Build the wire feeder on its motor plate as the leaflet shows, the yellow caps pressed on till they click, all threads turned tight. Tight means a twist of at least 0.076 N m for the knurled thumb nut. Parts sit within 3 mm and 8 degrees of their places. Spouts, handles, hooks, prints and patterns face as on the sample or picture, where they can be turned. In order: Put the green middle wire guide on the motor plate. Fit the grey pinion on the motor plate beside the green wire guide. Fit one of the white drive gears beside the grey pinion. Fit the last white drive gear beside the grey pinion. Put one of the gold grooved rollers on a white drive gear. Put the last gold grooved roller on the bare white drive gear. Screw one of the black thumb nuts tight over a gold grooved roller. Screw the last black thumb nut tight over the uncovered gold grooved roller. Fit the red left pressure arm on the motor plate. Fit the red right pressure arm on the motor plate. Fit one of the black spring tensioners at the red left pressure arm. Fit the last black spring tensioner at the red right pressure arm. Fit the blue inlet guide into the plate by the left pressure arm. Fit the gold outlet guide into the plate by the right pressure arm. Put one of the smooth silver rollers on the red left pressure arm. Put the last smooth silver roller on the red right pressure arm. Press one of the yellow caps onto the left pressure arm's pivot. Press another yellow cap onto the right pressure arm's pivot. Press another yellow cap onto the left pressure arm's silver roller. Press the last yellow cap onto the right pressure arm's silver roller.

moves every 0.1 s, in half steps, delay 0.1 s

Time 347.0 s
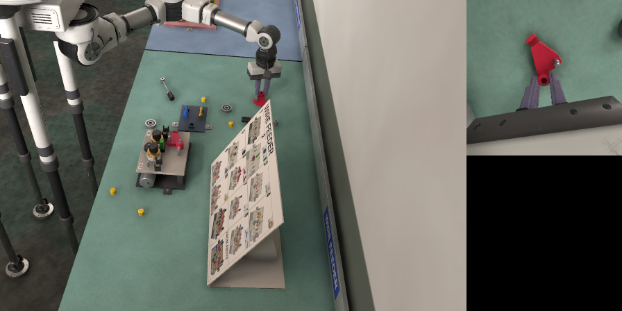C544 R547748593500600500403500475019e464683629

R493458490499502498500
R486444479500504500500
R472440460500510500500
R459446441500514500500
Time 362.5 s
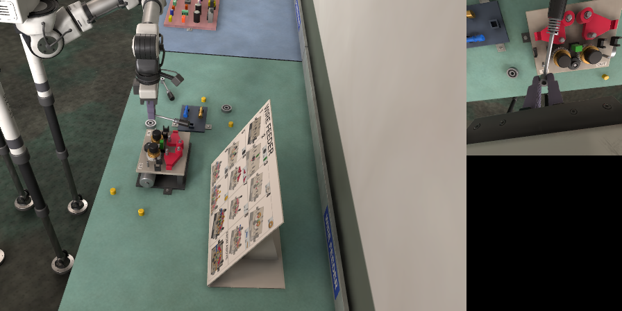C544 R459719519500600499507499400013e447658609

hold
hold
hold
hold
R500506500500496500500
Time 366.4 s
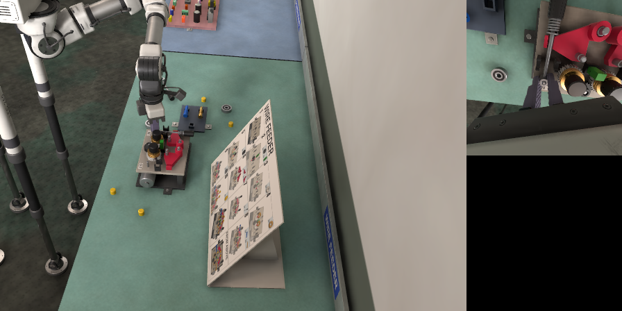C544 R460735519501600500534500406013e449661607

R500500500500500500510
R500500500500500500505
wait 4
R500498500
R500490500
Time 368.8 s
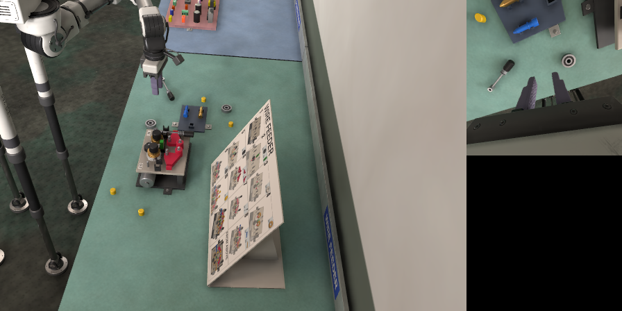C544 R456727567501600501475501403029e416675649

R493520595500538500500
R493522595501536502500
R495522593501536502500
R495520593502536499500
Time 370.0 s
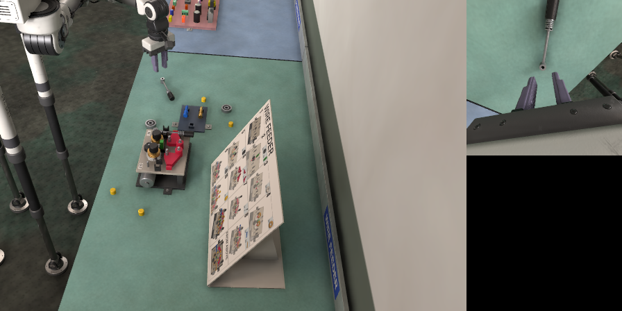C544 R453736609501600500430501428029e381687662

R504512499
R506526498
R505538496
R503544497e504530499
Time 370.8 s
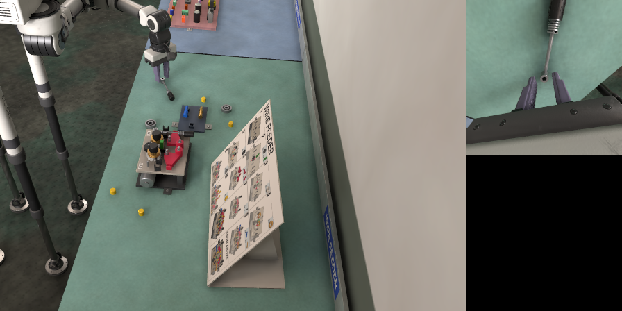C544 R455748609501600500430501428029e382693662

hold
hold
R500500500
hold
R500500500500502500480
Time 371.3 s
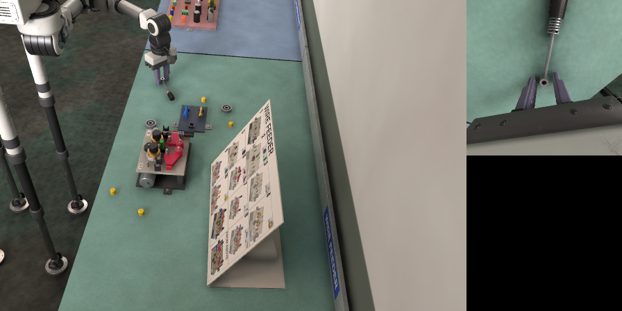C544 R455750609501600501430501428029e382694662

hold
hold
hold
hold
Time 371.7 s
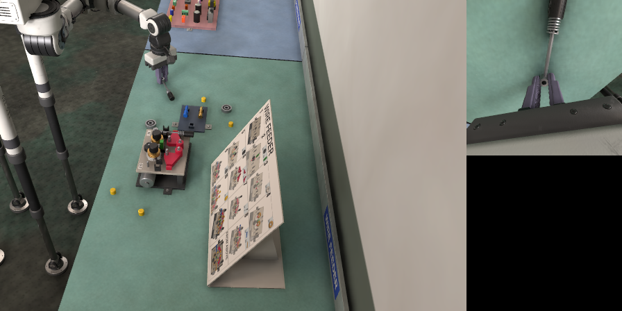C544 R455750609501600501430501429013e382694662

hold
hold
hold
R500500500500500500490
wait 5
R500490500
R499476496500498500500
R500456485500496500500
R501440473500492500500
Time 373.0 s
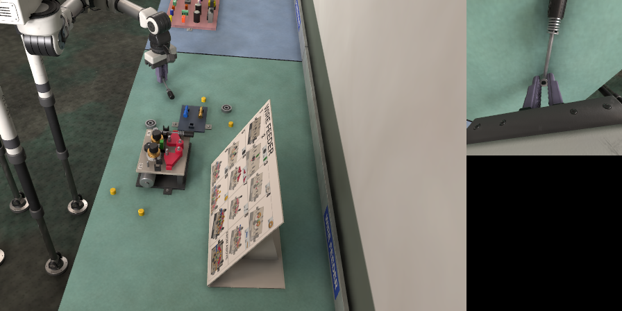C544 R455748608501600501430501428013e382693662

R503434449500486500500
R503438429500480500500
R503448412500474500500
R502458402500472500500e586470472
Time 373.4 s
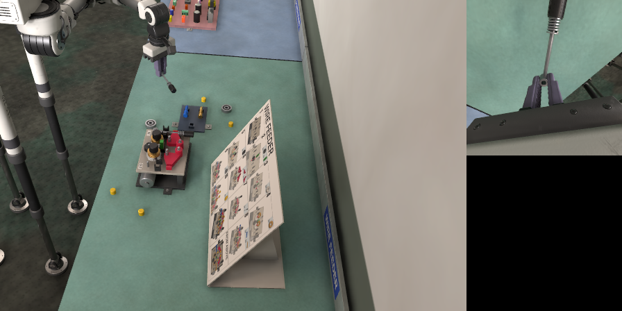C544 R455733596501600501439501420013e395683659

R503462398498472501500e590470465
R505464397498472499500
R503466398498472499500
R502468396498474501500
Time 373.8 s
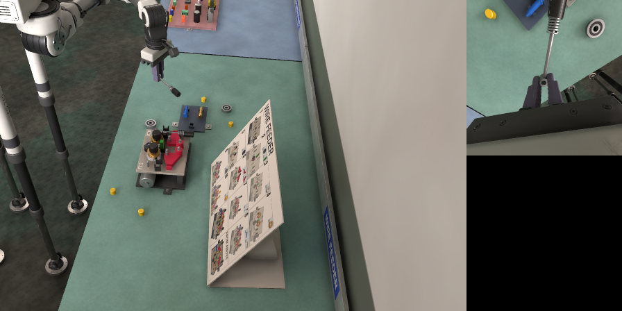C544 R456725575501600501457501410013e414675651

R504474395500474500500
R504484393499472498500
R503492391498472499500
R501496392498472501500
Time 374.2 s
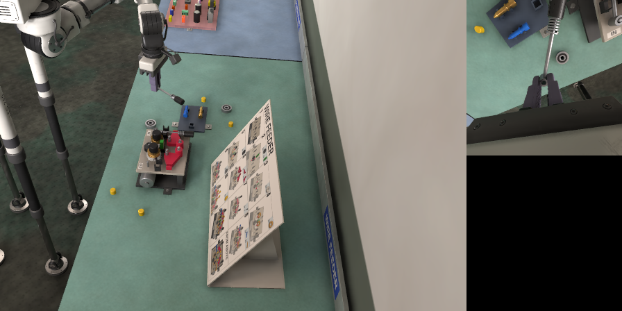C544 R456721552501600501476501403013e431666635

R503498391500472500500e571476410
R503498391499472498500e564482408
R503498391498472499500
R504498393498474499500
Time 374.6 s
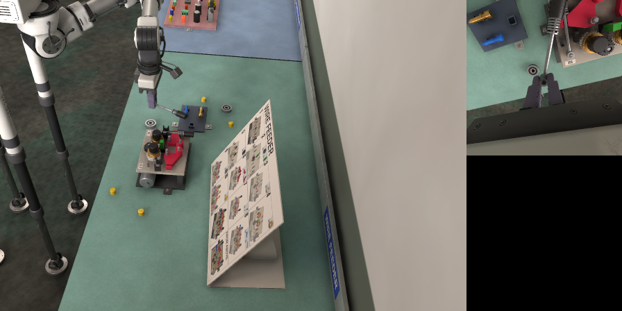C544 R457720532500600501494501400013e442663620

R504498393499474498500
R501500392499472498500
R501500392498472499500
R502498394498474499500
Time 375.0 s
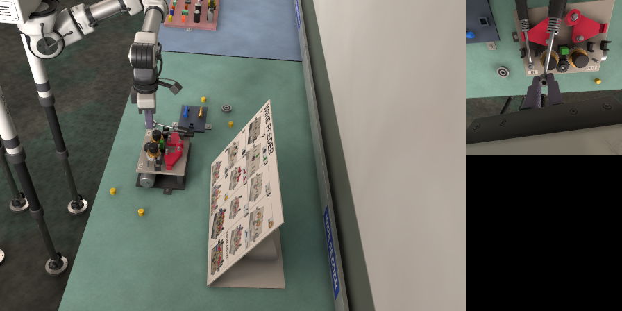C544 R458720509500600501514501401013e451659598

R502500404498476499500
R502508416500480500500
R502522439500486500500e510518439
R502536462499492498500
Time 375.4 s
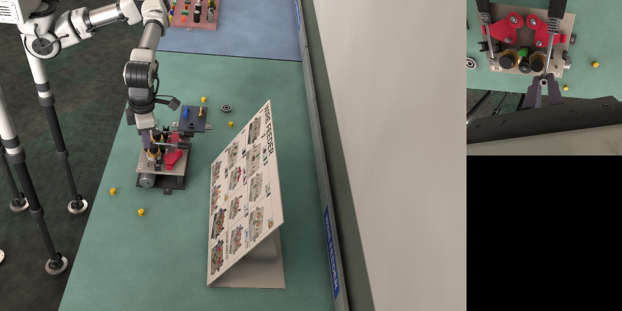C544 R458721487500600501532501405013e455659575

R502536483498496499500
R501526496
R500516500500498500500
hold
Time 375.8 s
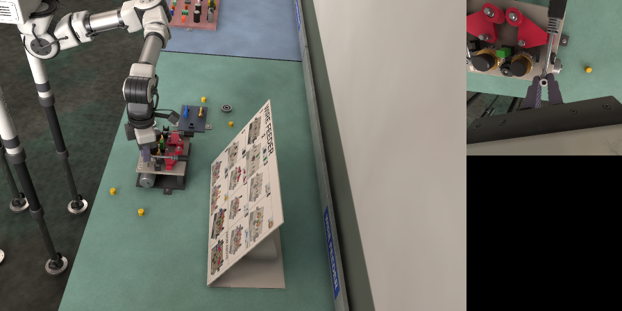C544 R458728483501600500535500406013e456662573

R500500500
hold
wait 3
R501500502498500499500
R502502501
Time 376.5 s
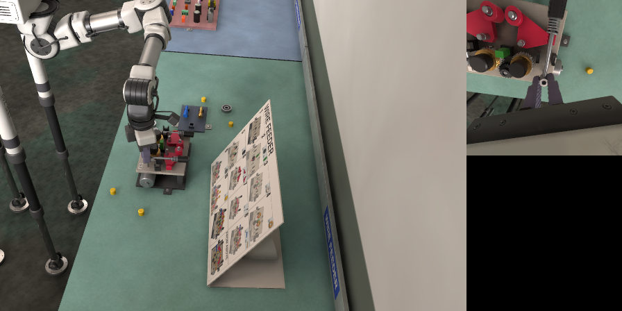C544 R458728483501600501536501407013e456662572

R502504501498500501500
R500506500
R500508500
R500510500
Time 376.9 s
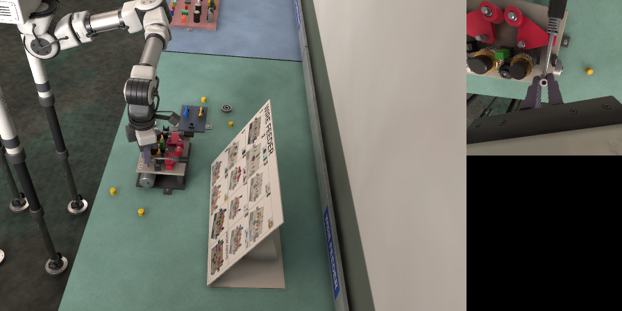C544 R458729484500600499536499407013e456663573

R500510500
R500510500
R500510500
R500510500
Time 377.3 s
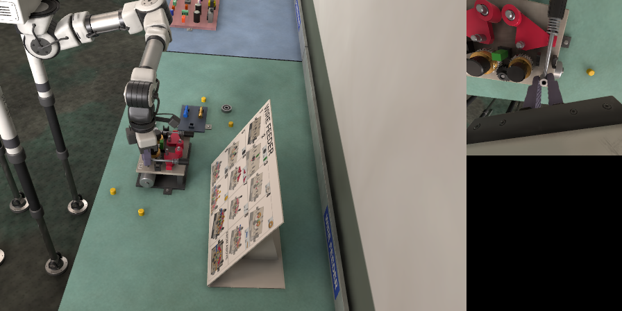C544 R458731483501600499536499407013e457664573

R500510500
R500512500
R500512500
R500510500
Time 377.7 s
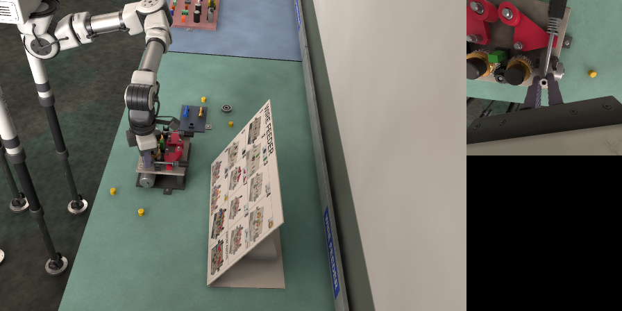C544 R458734483500600500536499407013e457665573

R500510500
R500508500
hold
hold
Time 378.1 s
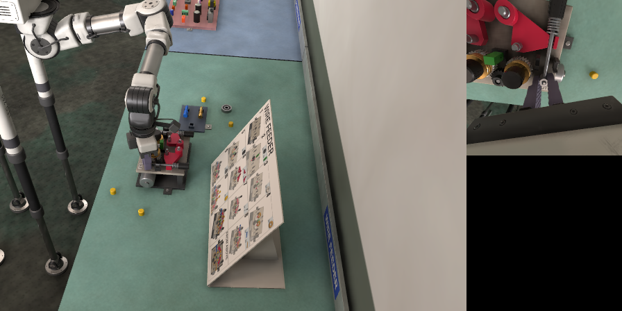C544 R458735483500600499536499407013e457665573

R500500500
hold
hold
hold
R500500500500500500510
R500500500500500500505
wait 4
R500498500
R500488500
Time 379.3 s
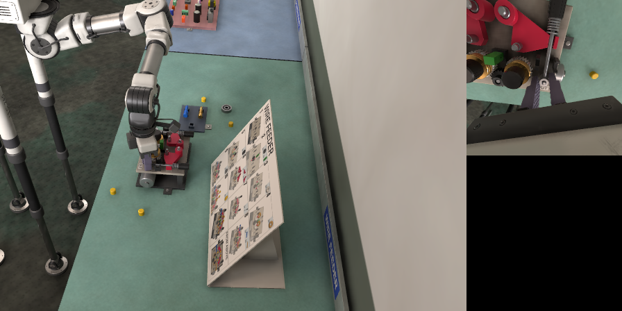C544 R458735483500600499536499407018e457665573

R500474500
R500454500
R501444504
R503450512500498500500
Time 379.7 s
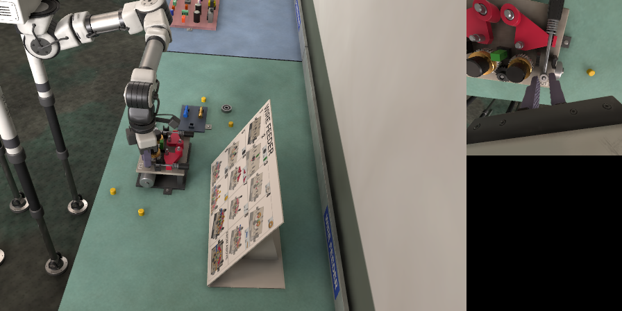C544 R458730483501600499536499407018e457663573

R509464526500492500500
R515478546500482500500
R520488563500474500512e494498562
R520496571500468500500e499522571
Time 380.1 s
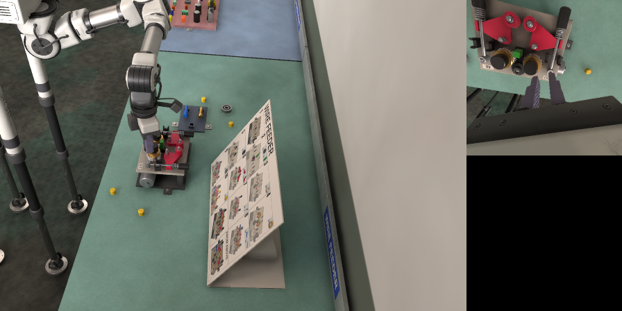C544 R460722489501600499542499409018e455658579

R523498575500464500500e495522572
R523500577501464502500
R523500577501464502500
R523502575500464500500
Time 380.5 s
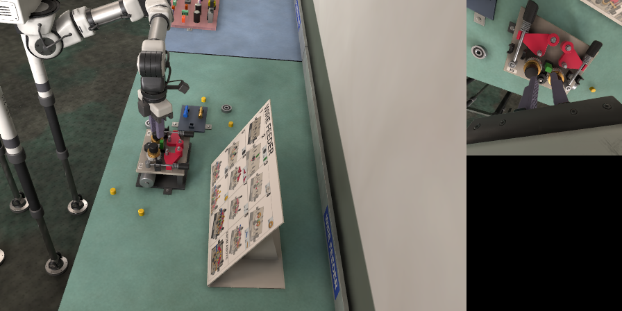C544 R465721505501600499563499422030e453661594

R523502575500462500500
R523502575500462500500
R523502577500464500500
R523502577500464500500
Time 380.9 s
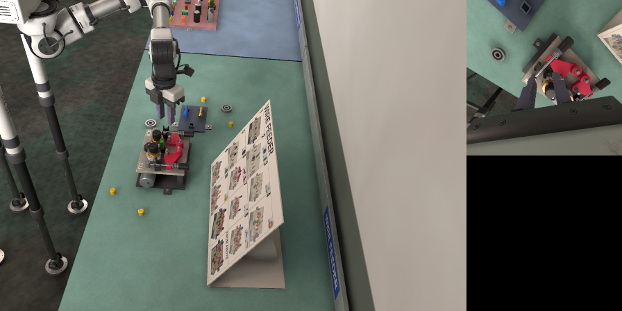C544 R470721521501600499582499443030e448659608

R523506575500464500500
R522514573501464502500
R522522573501464502500e472510547
R522530571500464500500e473516545
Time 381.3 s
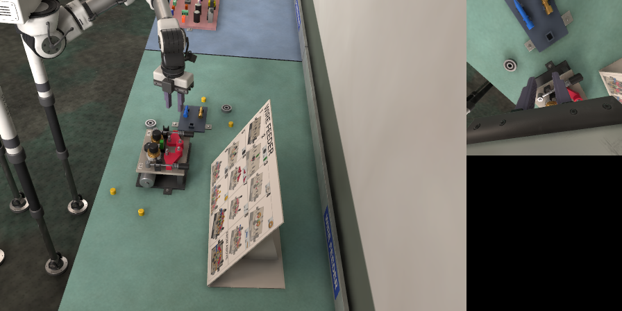C544 R474723536501600499594499466030e440659620

R520536565500466500500
R518536557500470500500
R515534548502478499500
R510524535502488499500
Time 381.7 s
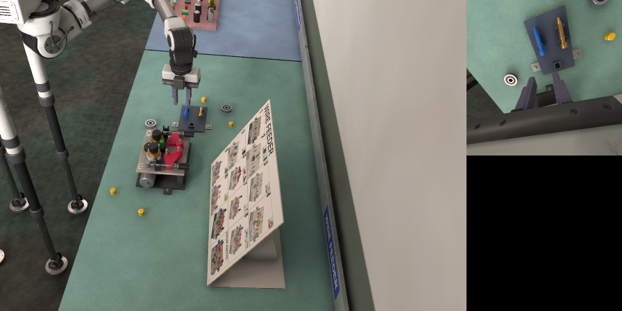C544 R479730550500600499600499491030e435662629

R506516521500494500500
hold
hold
hold
